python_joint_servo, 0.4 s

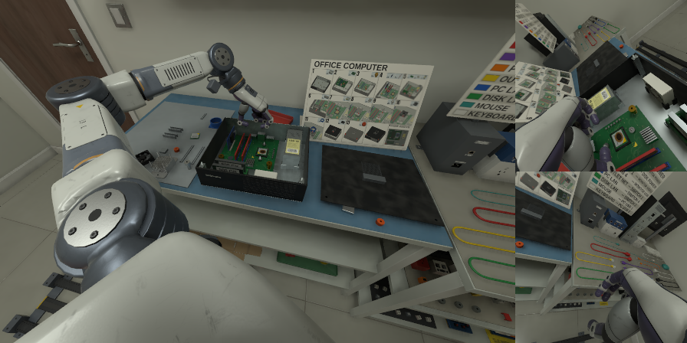R joints 121 78 -103 139 75 -79 63, 421 -270 186, 0 0 -100, 100 0 0, 37, tips 15 20 124, 24 73 125, 6 73 125, -10 40 66, -22 39 60. L joints 101 86 -97 93 120 -70 -53, 478 444 131, -1 0 -100, -55 83 0, 24, tips 16 -19 107, 17 -73 107, 6 -44 74, -10 -40 66, -22 -39 59. Torso joints 598. Base. Head 45 48. Camera 106 56 508, 47 48 -74, 71 -70 0
right.servo_j([2.108, 1.364, -1.799, 2.432, 1.302, -1.376, 1.096])
right.gripper.move(0.037)
right.move_thumb(0.015, 0.020, 0.124)
right.move_index(0.024, 0.073, 0.125)
right.move_middle(0.006, 0.073, 0.125)
right.move_ring(-0.010, 0.040, 0.066)
right.move_little(-0.022, 0.039, 0.060)
left.servo_j([1.764, 1.498, -1.697, 1.632, 2.094, -1.225, -0.920])
left.gripper.move(0.024)
left.move_thumb(0.016, -0.019, 0.107)
left.move_index(0.017, -0.073, 0.107)
left.move_middle(0.006, -0.044, 0.074)
left.move_ring(-0.010, -0.040, 0.066)
left.move_little(-0.022, -0.039, 0.059)
torso.move(0.598)
base.move(0.000, 0.000, 0.000)
head.move(0.789, 0.837)

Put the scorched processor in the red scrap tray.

right.servo_j([2.108, 1.366, -1.799, 2.431, 1.302, -1.374, 1.094])
right.move_ring(-0.010, 0.040, 0.065)
right.move_little(-0.021, 0.039, 0.059)
left.servo_j([1.647, 1.430, -1.733, 1.601, 2.103, -1.069, -0.970])
left.gripper.move(0.019)
left.move_thumb(0.016, -0.021, 0.107)
left.move_index(0.017, -0.072, 0.107)
left.move_middle(0.006, -0.044, 0.075)
left.move_little(-0.021, -0.039, 0.059)
head.move(0.787, 0.837)
